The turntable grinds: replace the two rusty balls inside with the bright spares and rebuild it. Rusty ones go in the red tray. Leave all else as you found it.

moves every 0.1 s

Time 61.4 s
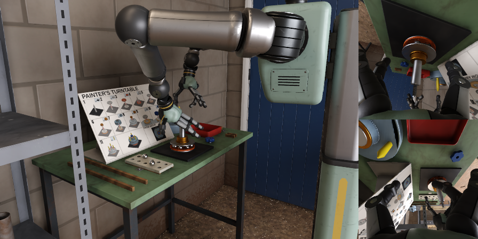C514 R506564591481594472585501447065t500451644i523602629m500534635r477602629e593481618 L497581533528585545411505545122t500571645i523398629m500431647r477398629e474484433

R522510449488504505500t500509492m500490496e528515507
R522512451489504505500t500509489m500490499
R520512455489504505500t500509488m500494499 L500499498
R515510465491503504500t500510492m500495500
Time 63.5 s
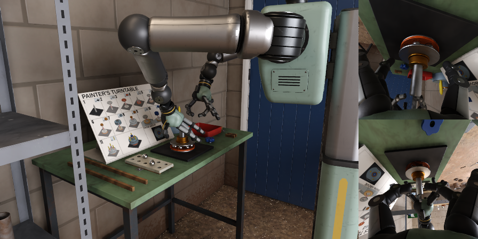C514 R517571563470583454581496441023t500478629i523603629m500519630r477603629e608490621 L499587538528585545411504546099t500562647i523399630m500445650r477399630e474488438

L506516510501501500500t500490501i500502502m500514501r500502502
L505513507t500506498i500499499m500488497r500499499
R501499498 L504510505500500500500
L504509503t500507498m500489498
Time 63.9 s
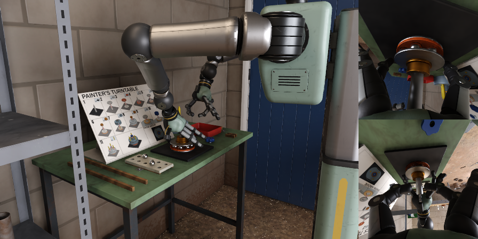C514 R517571563470583454581496441023t500478629i523603629m500519630r477603629e608490621 L501593541528585545412505547112t500566646i523399631m500436647r477399631e475493443

L502504502t500503499i500498498r500498498
Lm500499499
hold
Li500497497r500497497
Lt500497500i500498498m500502501r500498498
Lt500493500m500506501
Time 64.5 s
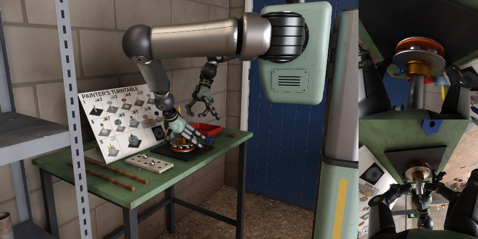C514 R517571563470583454581496441023t500478629i523603629m500519630r477603629e608490621 L501594542528585545412505547115t500567645i523400631m500434646r477400631e475493444

Lt500490500m500506500
Lt500491500
Lt500501500m500504500
Lt500501501m500507501
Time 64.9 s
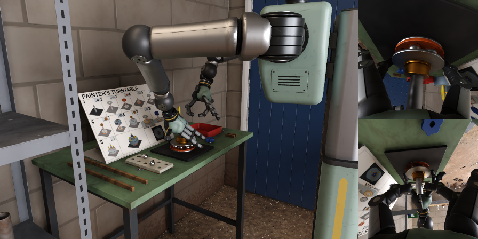C514 R517571563470583454581496441023t500478629i523603629m500519630r477603629e608490621 L501594542528585545412505547103t500560645i523400632m500440646r477400632e475493444

Lt500492502i500500499m500521502r500500499
Lt500480502i500503502m500532500r500503502
L500500499t500476502i500505504m500534499r500505504
Lt500474500i500505504m500535497r500505504
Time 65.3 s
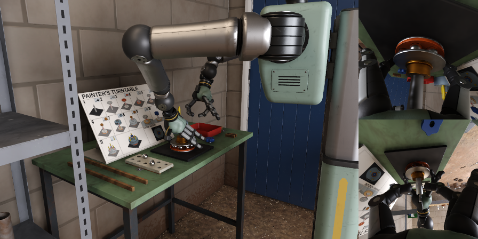C514 R517571563470583454581496441023t500478629i523603629m500519630r477603629e608490621 L501594542528585545412505547099t500561646i523406637m500444647r477406637e475494444

Li500503502m500536497r500503502
Li500502501r500502501
Lt500477500i500502501m500537497r500502501
Lt500477501i500504502r500504502
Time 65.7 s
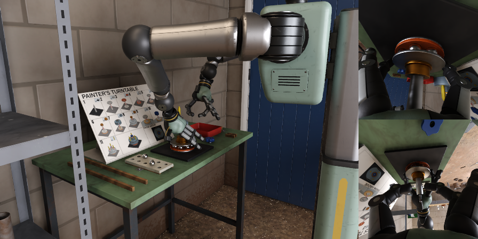C514 R517571563470583454581496441023t500478629i523603629m500519630r477603629e608490621 L501594542528585545412504547099t500559645i523410639m500443647r477410639e475494444

L501498499i500505503r500505503
L501494499i500505503r500505503e500495502
L500490498i500505503r500505503e499493500
L500485499e499491498
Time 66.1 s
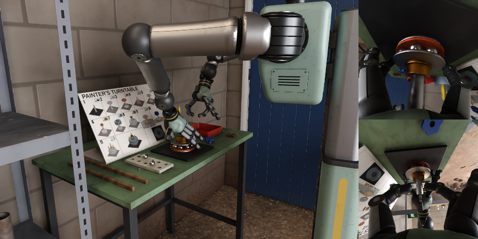C514 R517571563470583454581496441023t500478629i523603629m500519630r477603629e608490621 L501593541528585545412505547099t500560645i523416643m500443647r477416643e475492444

L500481499e499489497
L500476499e499486496
L500473498e500484496
L501474498
